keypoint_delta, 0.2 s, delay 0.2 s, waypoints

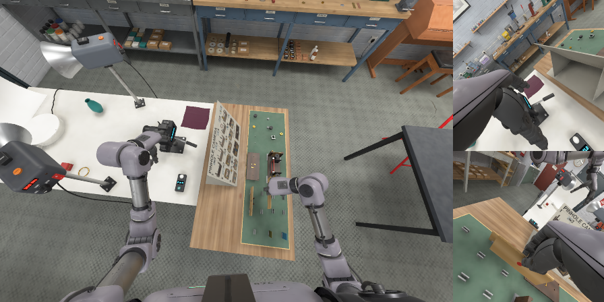R 217 758 79, -5 100 1, -100 -5 2, 0, tips 15 40 124, 21 55 125, 5 53 125, -12 42 56, -27 39 52. L -285 620 251, 0 100 0, -29 0 -96, 96, tips 15 12 123, 26 -105 124, 5 -106 125, -16 -106 122, -40 -102 103. Base. Head -3 69. Camera 939, 0 93 36, 100 0 0

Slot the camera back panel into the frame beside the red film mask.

R539499629498500498498499498t502512496i500494498m500495497r500502500l500501499 L499500501503499498501500499 B500500500
